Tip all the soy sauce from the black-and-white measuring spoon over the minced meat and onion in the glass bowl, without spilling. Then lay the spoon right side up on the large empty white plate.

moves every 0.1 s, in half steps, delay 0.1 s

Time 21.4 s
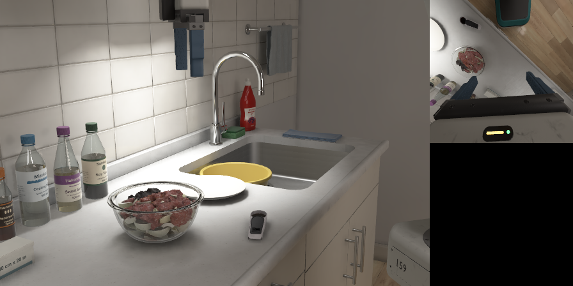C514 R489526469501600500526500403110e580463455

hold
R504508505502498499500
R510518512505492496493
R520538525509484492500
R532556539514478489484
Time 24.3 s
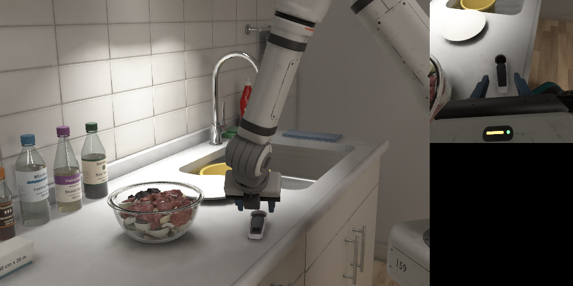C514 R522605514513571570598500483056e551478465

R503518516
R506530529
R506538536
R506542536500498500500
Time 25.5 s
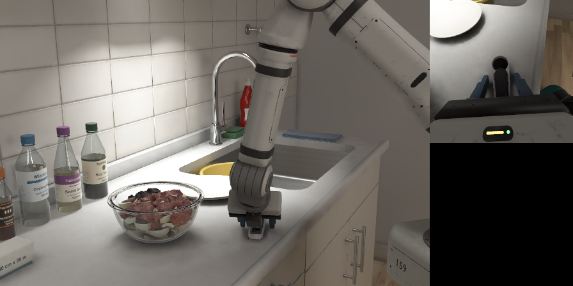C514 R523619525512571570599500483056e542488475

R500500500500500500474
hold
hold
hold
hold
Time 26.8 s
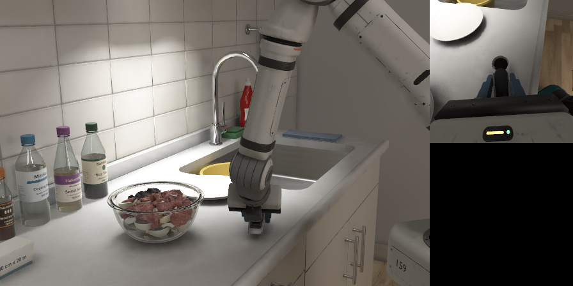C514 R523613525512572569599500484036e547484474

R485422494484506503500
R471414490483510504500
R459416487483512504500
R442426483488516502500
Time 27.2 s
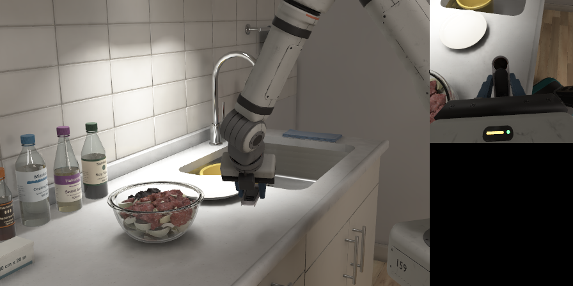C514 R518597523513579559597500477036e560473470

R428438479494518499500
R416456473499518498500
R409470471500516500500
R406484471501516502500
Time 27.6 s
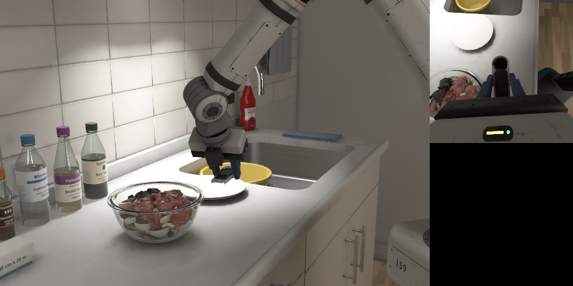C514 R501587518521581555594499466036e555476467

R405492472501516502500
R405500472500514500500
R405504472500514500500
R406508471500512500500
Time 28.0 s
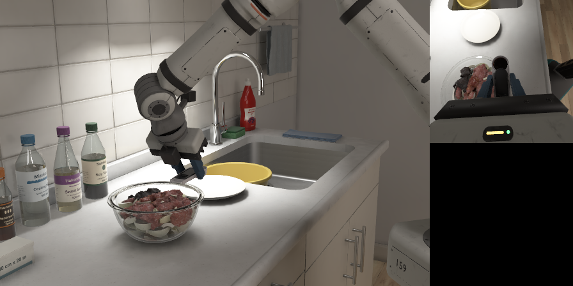C514 R482586512527581553589499455036e542486465

R409510471500510500500
R420510475501508502500
R437510480
R455506486
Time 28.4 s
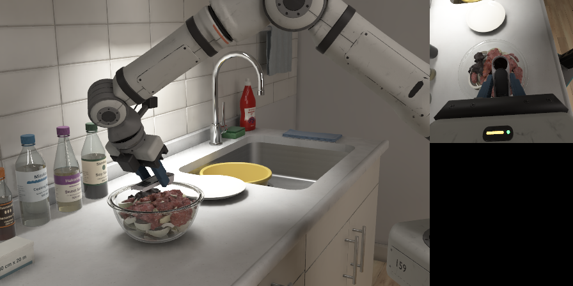C514 R465588506530580551587500450036e530499464

R471504490498500501500
R486502496
hold
hold
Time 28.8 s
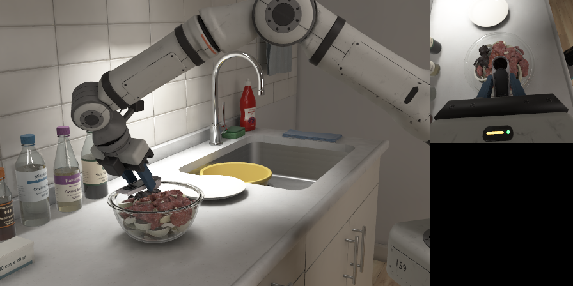C514 R461589505529581551587500450036e528502463

hold
hold
hold
hold
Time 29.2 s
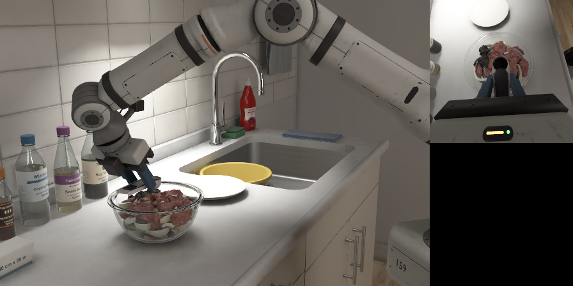C514 R462589505529581551587500450036e528502463

R500496500495500504500
R499492498489500506500
R500488500480500511500
R500486500473500514500
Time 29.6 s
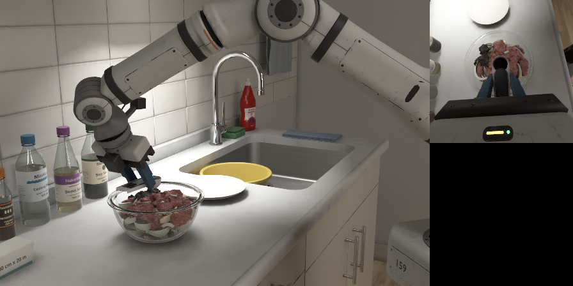C514 R461588505526585545587500450036e530499465

R501484502468500518500
R503484503467500520500
R503486503465500521500
R501488504465500521500
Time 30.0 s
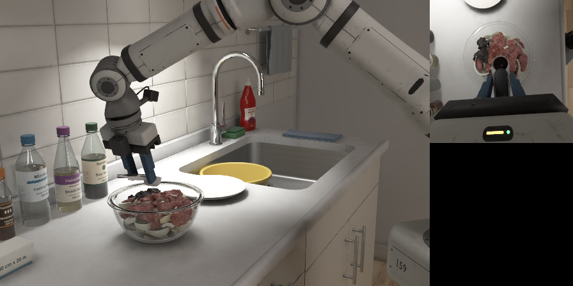C514 R462585505514596524587500450036e537492470

R502488506467500520500
R504488507467500520500
R505490509467500520500
R505490509467500520500
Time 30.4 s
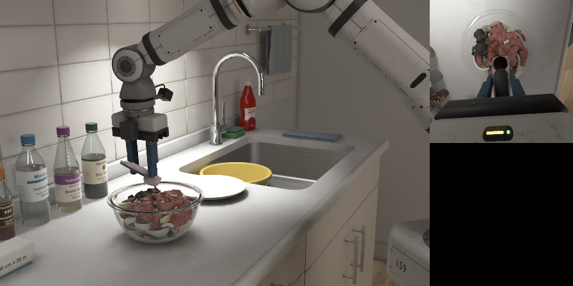C514 R462583507500600500587500450036e543488476

R506492511466500518500
R506490511464500519500
R507490512465500521500
R509490511467500520500
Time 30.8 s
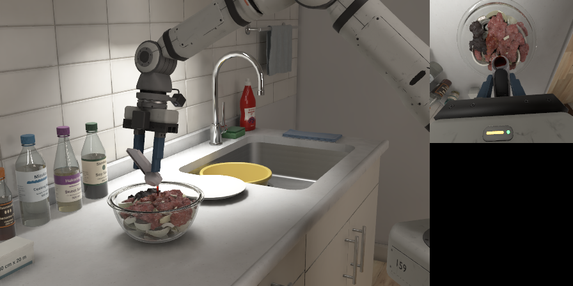C514 R463581509486596476587500450036e547487484

R509492511467500520500
R507492512467500520500
R507492515467500520500
R509492514467500520500
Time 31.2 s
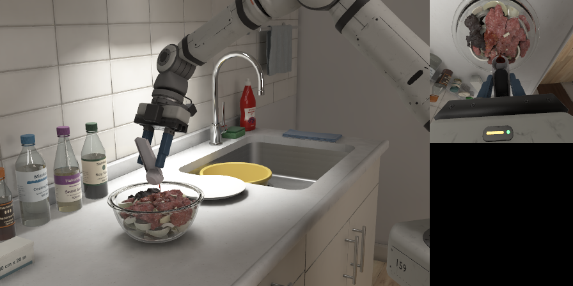C514 R465579511474585455586500450036e550488491

R509494514467500520500
R510494515467500520500
R508494516467498520500
R508496516464498519500
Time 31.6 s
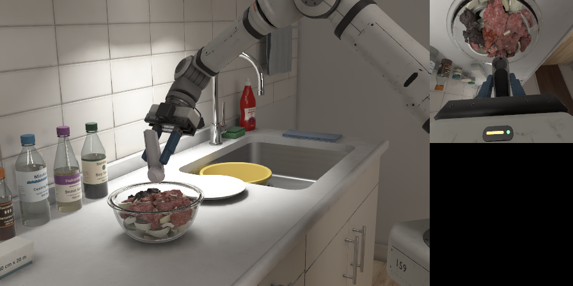C514 R467578514463568437587500450036e551493500

R508498516464500519500
R511498517467500520500
R510498515468500518500
R509500514468500518500
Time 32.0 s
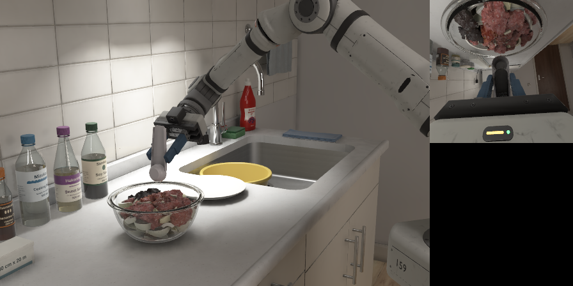C514 R469578517456545423587500450036e551501508

R507502512476500515500
R505502509483500511500
hold
hold
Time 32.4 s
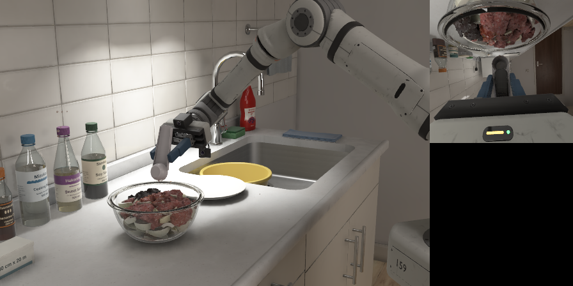C514 R469578520452531418587500450036e551506513

hold
hold
hold
hold
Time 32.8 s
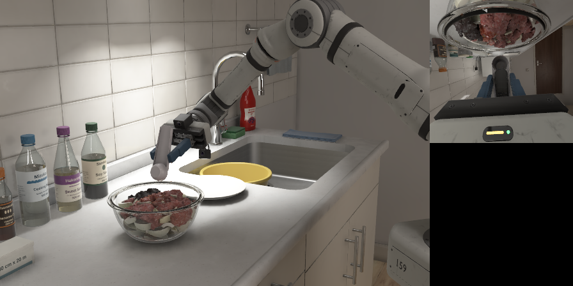C514 R469578519452531418587500450036e551506513

R500498497505500496500
R499498496511500494500
R496498493521500488500
R495500491529500484500
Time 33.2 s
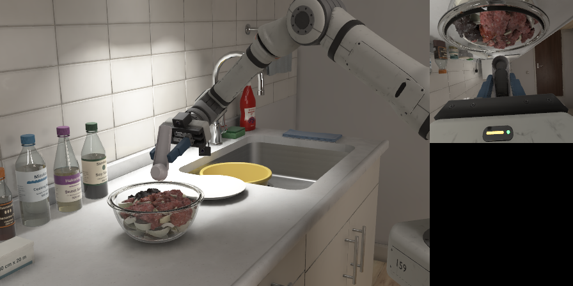C514 R469578519454539420587500450036e551503511

R494500489533500480500
R495500491533500480500
R497500497533500480500
R500500503533500480500
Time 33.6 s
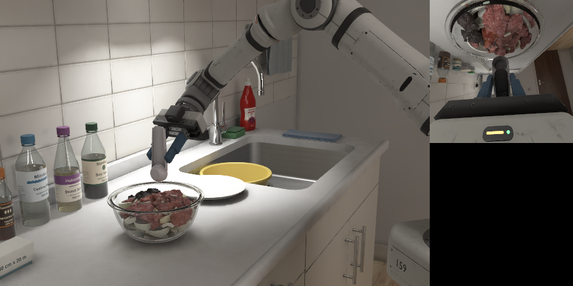C514 R468578517461562432587500450036e552495503

R506498516535500479500
R511494530535500479500
R518494547533500480500
R522494562534500482500
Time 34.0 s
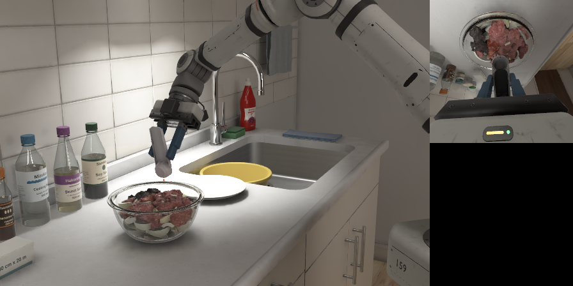C514 R470577523471581449587500450036e553491498

R527498574534500482500
R531498578535500479500
R533502581535502479500
R532506583535502479500
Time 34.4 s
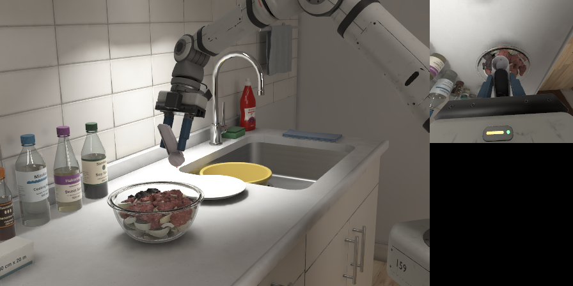C514 R476577538483594471587500450036e553491499

R532510583533500480500
R533514581533500480500
R532518580535500479500
R531520578536500481500
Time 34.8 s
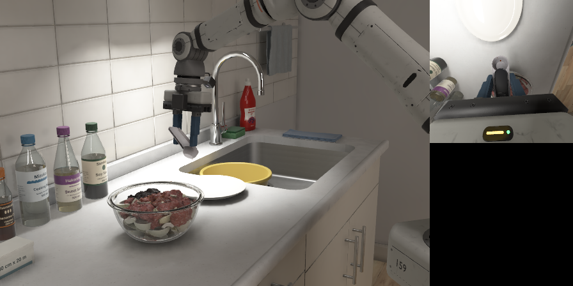C514 R483580555497600494586500450036e552493501

R528526575536500481500
R530530571535500479500
R528532565535500479500
R525536562535500479500
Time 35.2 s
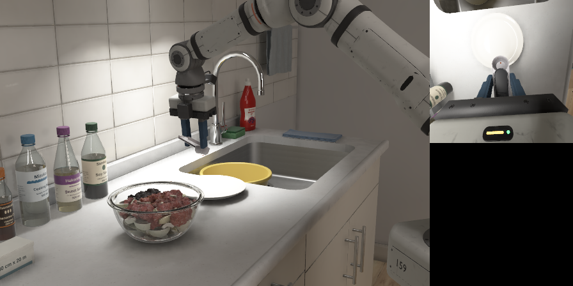C514 R489585570511598519587500450036e550497502

R523540559533500480500
R522542555533500480500
R521544548535500479500
R519548542535500479500
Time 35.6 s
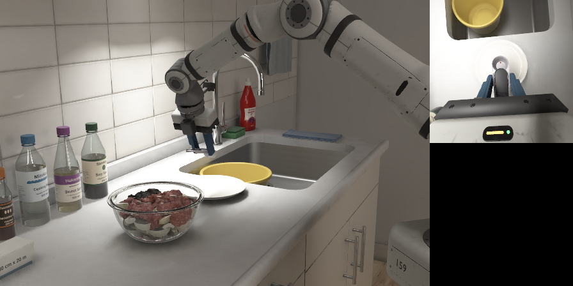C514 R493593582524588541586500450036e545503504

R516552539535500479500
R516556536533500480500
R514570533525500487500
R513582528516500492500
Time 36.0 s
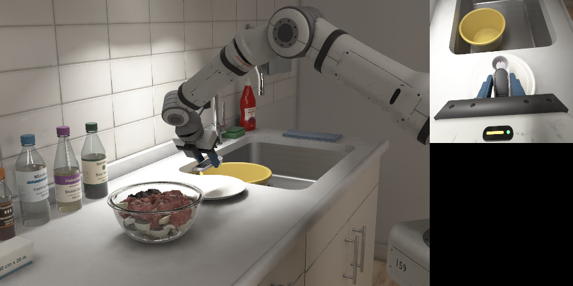C514 R496605589534573559586500450036e539513506

R508574519
R505554509
R501530502
R502518499500500500500
